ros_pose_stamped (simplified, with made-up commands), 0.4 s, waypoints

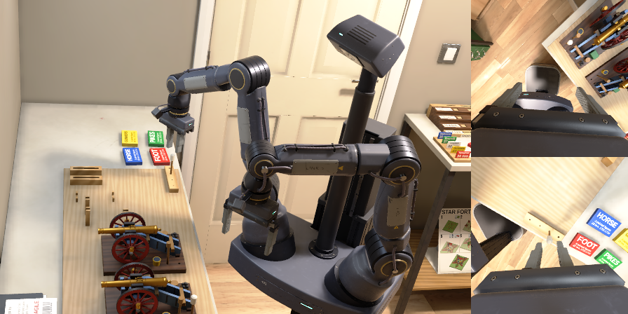R -16 -570 131, 0 0 -100, -12 -99 0, 29. L 371 -65 251, 0 0 -100, 0 -100 0, 110. Base. Camera 1512 482 1208, -76 -41 -50, -54 83 14
right_pose: {position: {x: -0.0163, y: -0.5700, z: 0.1312}, orientation: {x: 0.998, y: -0.062, z: 0.000, w: 0.001}}
right_gripper: {position: 0.0293}
left_pose: {position: {x: 0.3713, y: -0.0649, z: 0.2514}, orientation: {x: -1.000, y: 0.000, z: 0.001, w: 0.001}}
left_gripper: {position: 0.1100}
base: {forward: 0.0000, left: 0.0000, turn_left: 0.000}

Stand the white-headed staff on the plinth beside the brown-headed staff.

right_pose: {position: {x: -0.0147, y: -0.5700, z: 0.0945}, orientation: {x: 0.998, y: -0.062, z: 0.000, w: 0.000}}
left_pose: {position: {x: 0.3712, y: -0.0649, z: 0.2514}, orientation: {x: -1.000, y: 0.000, z: 0.001, w: 0.001}}
